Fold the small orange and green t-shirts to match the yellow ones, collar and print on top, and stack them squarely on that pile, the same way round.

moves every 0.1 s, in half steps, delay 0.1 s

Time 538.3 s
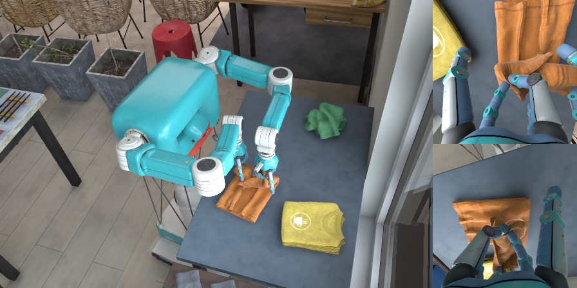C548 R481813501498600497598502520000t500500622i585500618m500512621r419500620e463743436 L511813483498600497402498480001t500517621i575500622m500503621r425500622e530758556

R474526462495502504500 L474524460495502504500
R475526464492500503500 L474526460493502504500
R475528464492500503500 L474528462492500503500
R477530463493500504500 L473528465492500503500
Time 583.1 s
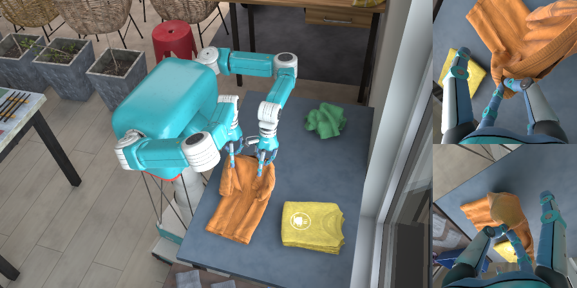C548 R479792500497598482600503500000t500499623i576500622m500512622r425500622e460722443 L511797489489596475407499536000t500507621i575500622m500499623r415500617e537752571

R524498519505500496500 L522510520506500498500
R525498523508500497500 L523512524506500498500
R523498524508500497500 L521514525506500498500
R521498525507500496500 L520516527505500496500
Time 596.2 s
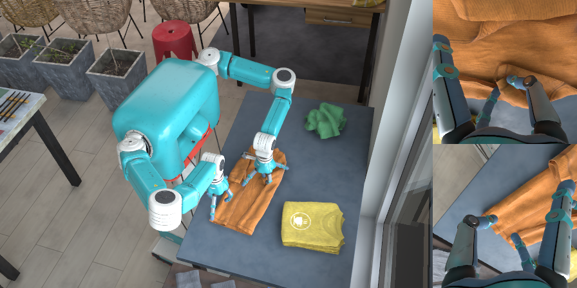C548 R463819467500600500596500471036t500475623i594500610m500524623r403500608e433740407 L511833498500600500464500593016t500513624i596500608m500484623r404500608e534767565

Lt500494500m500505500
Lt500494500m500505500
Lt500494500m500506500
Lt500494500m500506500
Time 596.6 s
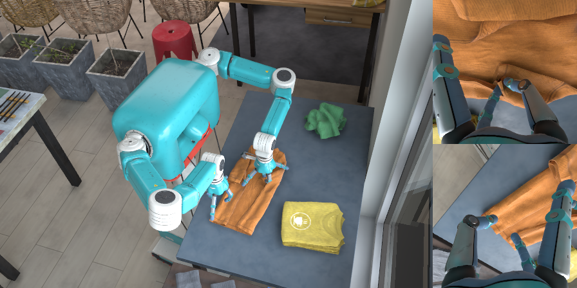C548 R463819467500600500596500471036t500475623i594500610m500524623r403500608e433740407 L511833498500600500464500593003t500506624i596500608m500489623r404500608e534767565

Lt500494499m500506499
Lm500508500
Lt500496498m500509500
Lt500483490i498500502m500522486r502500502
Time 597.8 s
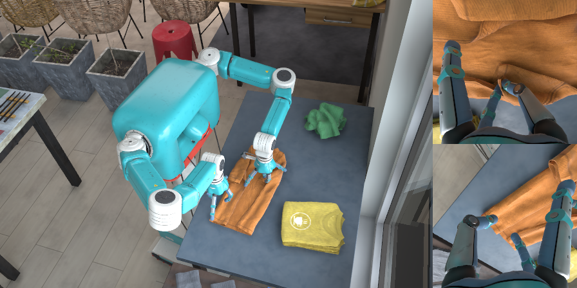C548 R463819467500600500596500471036t500475623i594500610m500524623r403500608e433740407 L511833498500600500464500593000t500501624i586500616m500490626r414500617e534767565

Li494500503r505500503
hold
Li497500502
Li496500502r502500501
hold
Li499500500
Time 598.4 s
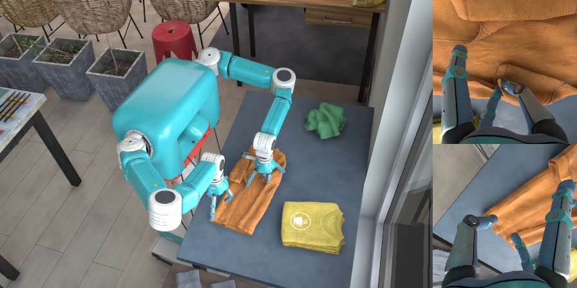C548 R463819467500600500596500471036t500475623i594500610m500524623r403500608e433740407 L511833498500600500464500593000t500501624i578500621m500490626r420500620e534767565

Li499500500r502500501
Li499500500
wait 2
L499492503
L497486503
L492478507
L489474510499502498500
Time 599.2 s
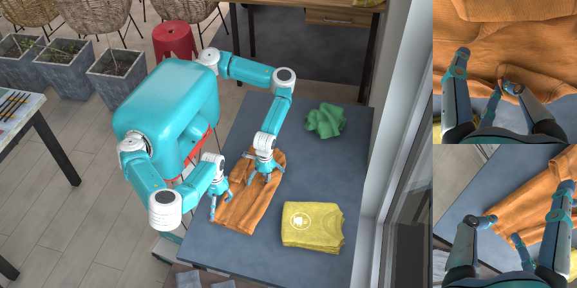C548 R463819467500600500596500471036t500475623i594500610m500524623r403500608e433740407 L511832499500600500464500593000t500501624i575500622m500490626r422500621e534766566

L487476513
L484480516500504500500
L481486519502506499500
L477490520502506499500
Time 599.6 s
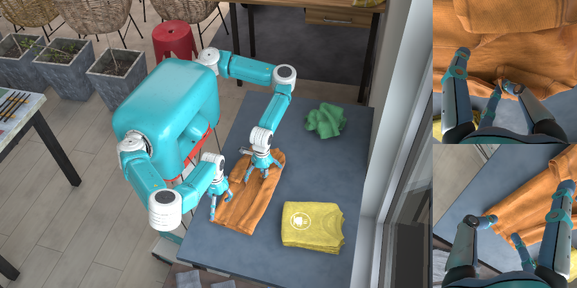C548 R463819467500600500596500471036t500475623i594500610m500524623r403500608e433740407 L508828501500600499466501594000t500501624i575500622m500490626r422500621e535764567

L474494524500506500500
L472494524500508500500
L474496524500508500500
L475498521500508500500
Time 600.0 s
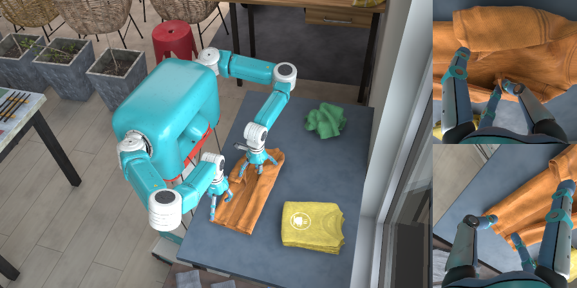C548 R463819467500600500596500471036t500475623i594500610m500524623r403500608e433740407 L503827506501600500470500596000t500501624i575500622m500490626r422500621e535763569

L475500521501508502500
L477502518501508502500
L482502515500506500500
L487500511
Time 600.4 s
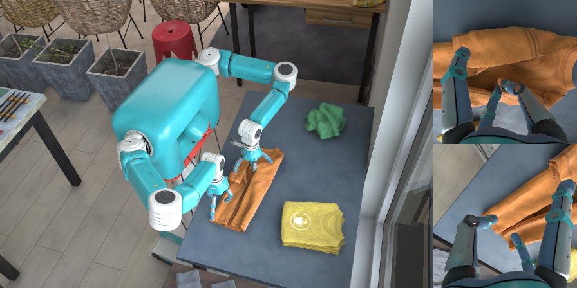C548 R463819467500600500596500471036t500475623i594500610m500524623r403500608e433740407 L498827510500600500476500597000t500501624i575500622m500490626r422500621e536764570

L494500506500502500500
L497498503
hold
hold
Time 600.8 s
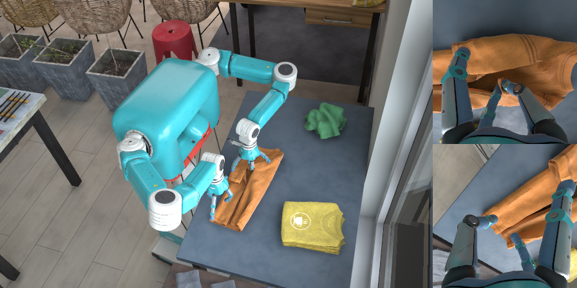C548 R463819467500600500596500471036t500475623i594500610m500524623r403500608e433740407 L497827511500600500478500598000t500501624i575500622m500490626r422500621e536764570

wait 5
L503496497500498500500
L506496494
L513494489500496500500
L518494485500492500500
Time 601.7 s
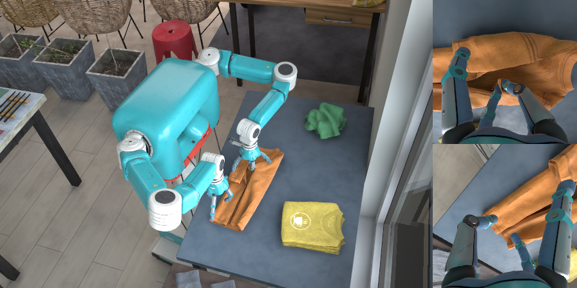C548 R463819467500600500596500471036t500475623i594500610m500524623r403500608e433740407 L497827510500600500477500597000t500501624i575500622m500490626r422500621e536764570

L520496485499492498500
L520498485499492498500
L519498483500494500500
L521500482500496500500
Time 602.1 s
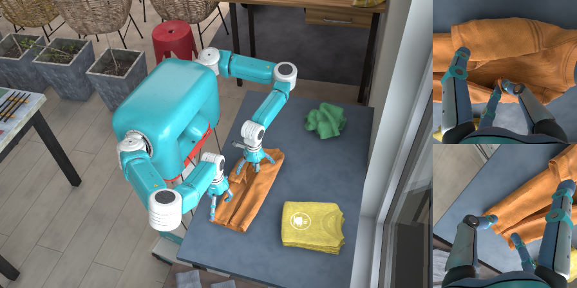C548 R463819467500600500596500471036t500475623i594500610m500524623r403500608e433740407 L502827507500600500472500596000t500501624i575500622m500490626r422500621e536763570

L522504484500496500500
L519508487500496500500
L511514494500496500500
L501516497
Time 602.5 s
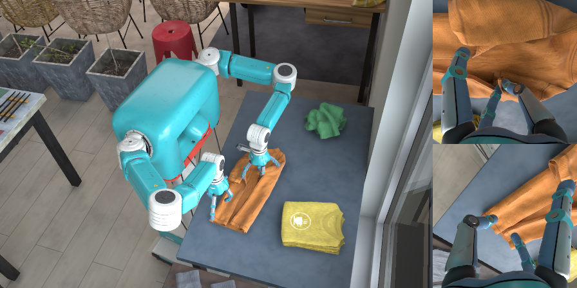C548 R463819467500600500596500471036t500475623i594500610m500524623r403500608e433740407 L507828504500600500469500595000t500501624i575500622m500490626r422500621e535764569

L496516501
L496512501
L496506501
hold
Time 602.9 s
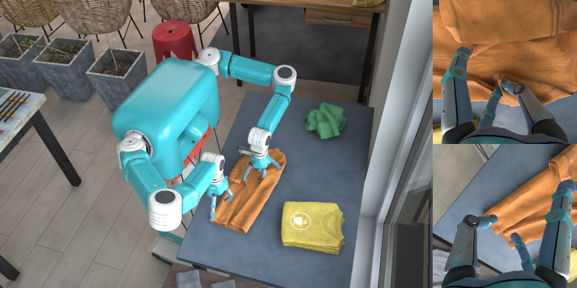C548 R463819467500600500596500471036t500475623i594500610m500524623r403500608e433740407 L507832504500600500468500595000t500501624i575500622m500490626r422500621e535766568

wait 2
Rt500502500i502500498m500496499r501500501 Lt500471474i502500499m500542457r499500499
Rt500506498i500500499m500491497r503500502 Lt500488488i509500495m500526478r492500495
Rt500502500i502500498m500497499r501500500 Lt500510498i515500491m500500494r489500493
Rt500499501i502500498m500503501r499500499 Lt500519501i515500491m500490498r489500493
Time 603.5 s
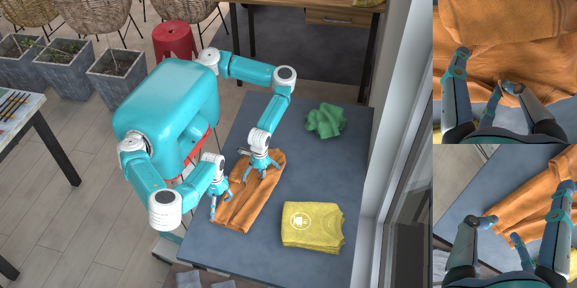C548 R463819467500600500596500471030t500477623i594500611m500521622r404500609e433740407 L507832504500600500468500595000t500501623i578500621m500490625r420500620e535766568

Ri502500498 Lt500520501i511500493m500487499r489500492
Ri502500498 Lt500513501i507500495r491500493
Lt500503500i505500496m500495501
Ri502500498
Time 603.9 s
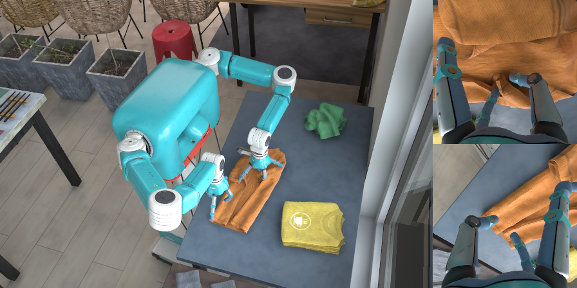C548 R463819467500600500596500471033t500476623i592500612m500523623r403500608e433740407 L507832504500600500468500595026t500521623i593500611m500481622r407500611e535766568

hold
Ri502500498
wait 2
L498492501
L499482503
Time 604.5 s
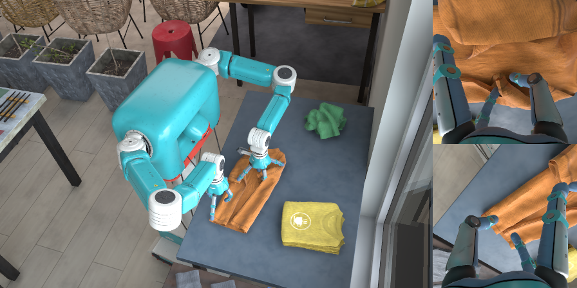C548 R463819467500600500596500471034t500476623i590500614m500524623r403500608e433740407 L507832504500600500468500595027t500520623i596500609m500480623r404500609e535766568

L501470502
L501462502
L501460502497496499500
L503468503498490501500
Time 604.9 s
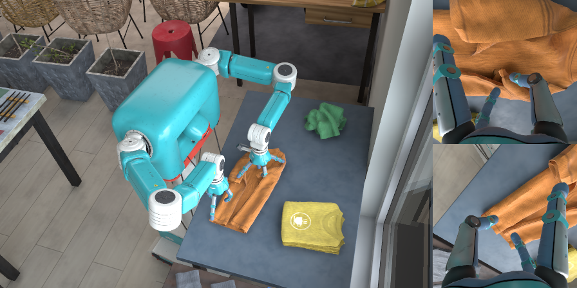C548 R463819467500600500596500471034t500476623i590500614m500524623r403500608e433740407 L507826504500600500467500594027t500520623i596500609m500480623r404500609e535763569

L510476509500480500500
L517480513500472500500
L524484519500468500500
L528486526500468500500
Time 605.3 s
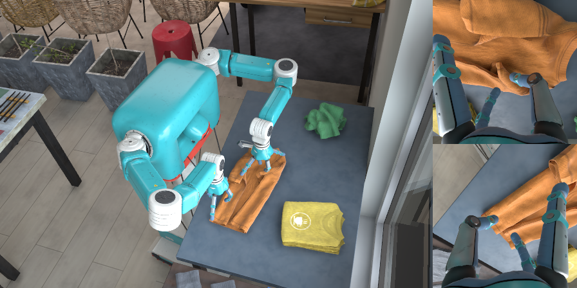C548 R463819467500600500596500471034t500476623i590500614m500524623r403500608e433740407 L510821506500600499452501588027t500520623i596500609m500480623r404500609e537760571

R502498506500504500500 L534488531500466500500
R505498513500510500500 L538490531500466500500
R510498524500516500500 L539492533500468500500
R516498535500524500500e541498526 L539492533500468500500
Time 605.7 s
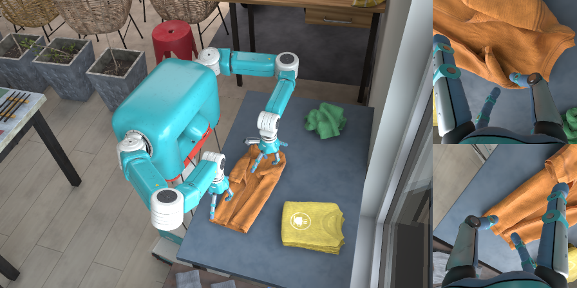C548 R464819468500600500594500467034t500476623i590500614m500524623r403500608e434740407 L517819512500600499432501573027t500520623i596500609m500480623r404500609e539759579

R521498542500530500500 L538494529500466500500
R522498545500532500500 L534496526500466500500
R521500548500532500500 L534496524501466502500
R520500546500534500500 L533494523500468500500
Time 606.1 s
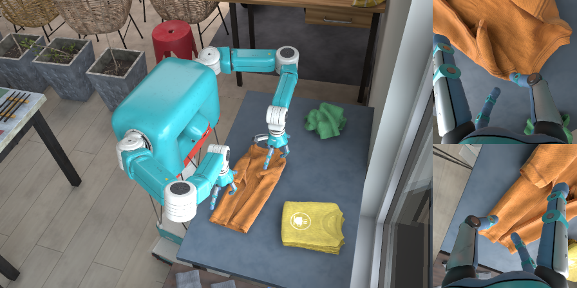C548 R469820477500600500585500447034t500476623i590500614m500524623r403500608e443740414 L525819519500600499416501554027t500520623i596500609m500480623r404500609e540758588

R520500546500534500500 L531496523500468500500
R521502543500534500500 L529496522500466500500
R521504542500532500500 L529496522500466500500
R519508542500532500500 L530496519500468500500
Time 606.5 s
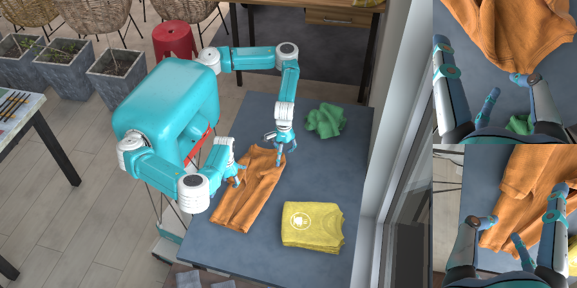C548 R474820487500600500569500427034t500476623i590500614m500524623r403500608e452742421 L532818523500600499405500532027t500520623i596500609m500480623r404500609e540757594

R516510541500532500500 L532496519500468500500
R517510538499532498500 L530496519500466500500
R515508531501528497500 L527496518500468500500
R510506524502520499500 L527496516500470500500
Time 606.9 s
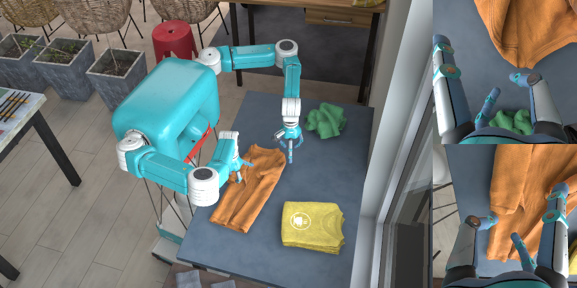C548 R478823495500600499550499413034t500476623i590500614m500524623r403500608e459746429 L539818528500600499400500507027t500520623i596500609m500480623r404500609e540757599

R505504515500512500500 L523496513500474500500
L519496513500480500500
L514498510500484500500
L508498506500488500500
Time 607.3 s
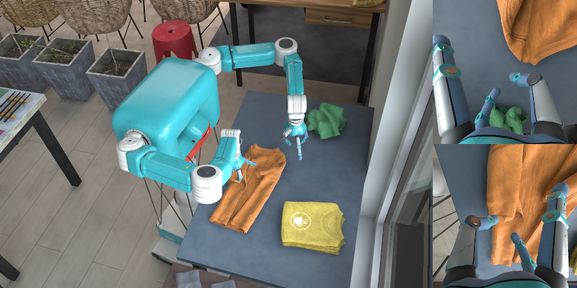C548 R479824498500600499543500410034t500476623i590500614m500524623r403500608e461747432 L544818530500600499401500490027t500520623i596500609m500480623r404500609e540757602

L506498504500492500500
hold
hold
hold
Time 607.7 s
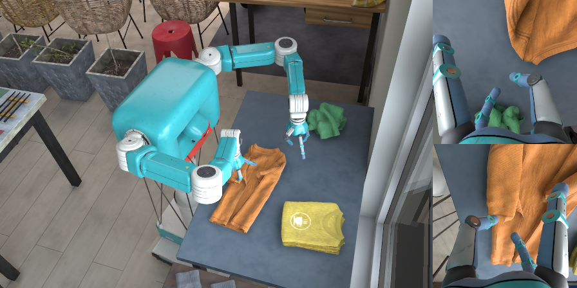C548 R479824497500600499543500410034t500476623i590500614m500524623r403500608e461747432 L545818531500600499401500484027t500520623i596500609m500480623r404500609e540757603

R498504501
R501512502 L498496501
R503520503
R503522503502498499500
R503524503e504512507
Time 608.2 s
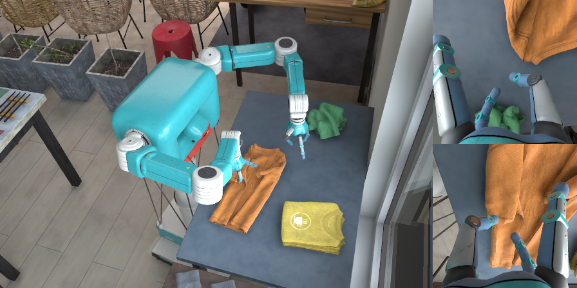C548 R480827498500600500543500410034t500476623i590500614m500524623r403500608e462749433 L545818531500600499401500485027t500520623i596500609m500480623r404500609e540757603

R501524504
R502520506
R501516504
hold
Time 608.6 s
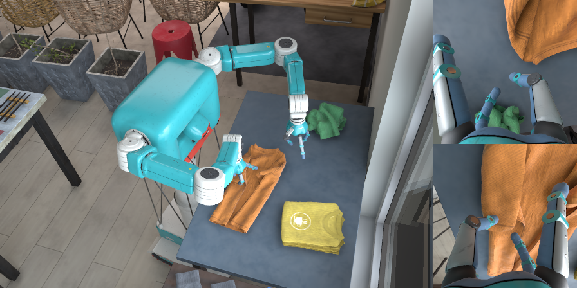C548 R480832498500600500544500410034t500476623i590500614m500524623r403500608e463752434 L545818531500600499401500485027t500520623i596500609m500480623r404500609e540757603

R500500500
hold
hold
Rt500505500i506500495m500496500
Rt500506500m500495500
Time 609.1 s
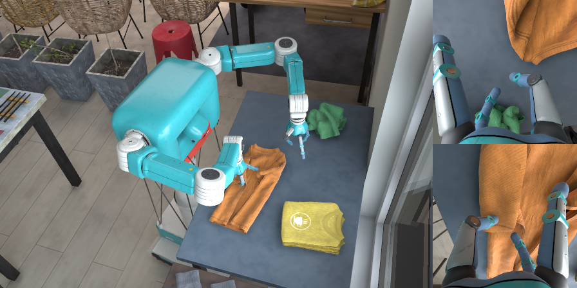C548 R481833498500600500544500410034t500476623i590500614m500524623r403500608e463753434 L545818531500600499401500485027t500520623i596500609m500480623r404500609e540757603

Rt500506500m500495500
Rt500506500m500495500
Rt500506500m500495500
Rt500506500m500495500
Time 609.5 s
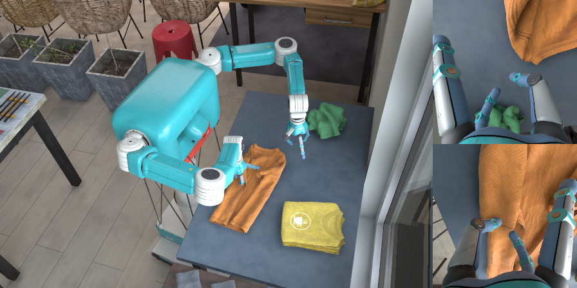C548 R481833498500600500544500410021t500484624i596500609m500518623r403500608e463753434 L545818531500600499401500485027t500520623i596500609m500480623r404500609e540757603

Rt500506500m500494500
Rt500506500m500494500
Rt500506500m500494500
Rt500506499m500494499
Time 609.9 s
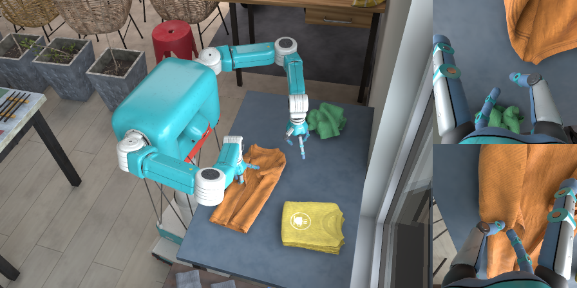C548 R481833498500600500544500410007t500492624i596500609m500512624r403500608e463753434 L545818531500600499401500485027t500520623i596500609m500480623r404500609e540757603

Rt500506499m500494499
Rt500506500m500494500
Rm500494500
Rt500505499m500492501
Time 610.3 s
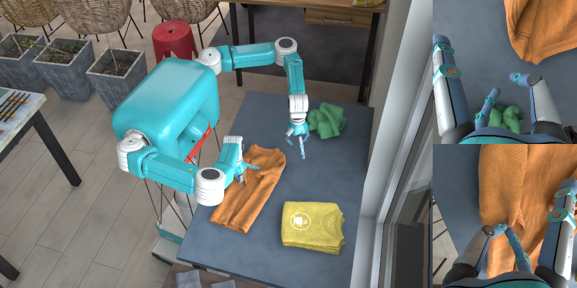C548 R481833498500600500544500410000t500496625i596500609m500509625r403500608e463753434 L545818531500600499401500485027t500520623i596500609m500480623r404500609e540757603

Rm500490499
Rt500510494m500484491r501500501
Rt500522484i498500502m500468474r505500504
Rt500532472i495500504m500457454
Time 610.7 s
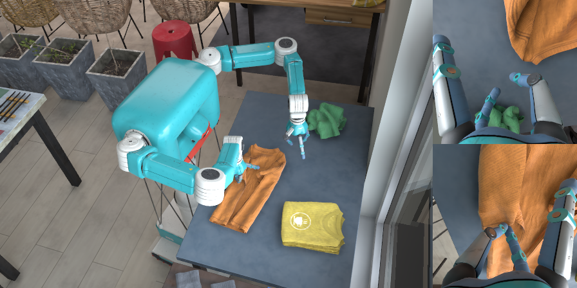C548 R481833498500600500544500410000t500498624i596500609m500506627r404500608e463753434 L545818531500600499401500485027t500520623i596500609m500480623r404500609e540757603

Rt500533470i493500506m500456450r505500504
Rt500530472r505500504
Ri495500504r505500504
Rt500527474i495500504r506500504
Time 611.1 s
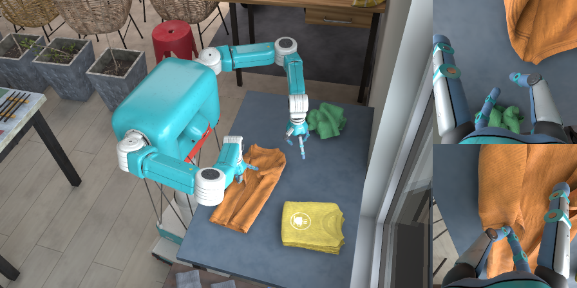C548 R481833498500600500544500410000t500503621i590500614m500508626r410500613e463753434 L545818531500600499401500485027t500520623i596500609m500480623r404500609e540757603

Rr506500504
Ri497500502r506500504
Rr506500503
Rr506500503
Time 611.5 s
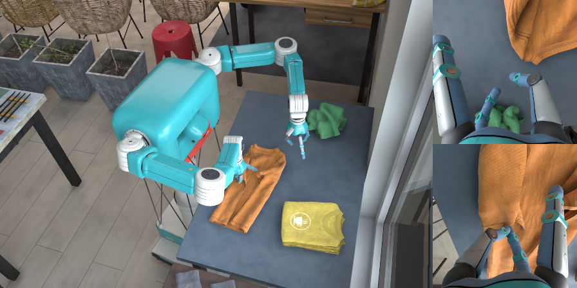C548 R481833498500600500544500410000t500503621i585500617m500508626r416500618e463753434 L545818531500600499401500485027t500520623i596500609m500480623r404500609e540757603

Ri499500501r505500503
Rr505500502
Rr504500502
Ri499500500
Ri501500500
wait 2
